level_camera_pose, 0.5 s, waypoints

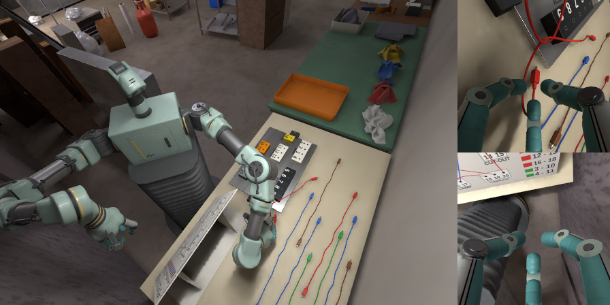R -403 647 180, 0 100 0, -97 0 -26, 23, tips 0 -20 147, 17 10 146, -17 9 146. L 84 896 273, 43 66 61, 38 -75 54, 20, tips 0 18 147, 16 -9 147, -16 -9 146. Base. Camera 947, -8 80 59, 99 10 0
R399662295500600500403500474023t500500500i500500500m500500500 L521724318543566561538425554020t500500500i500500500m500500500 B500500500

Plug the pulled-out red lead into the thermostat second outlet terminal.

L528726325519574565520432571020m500500501
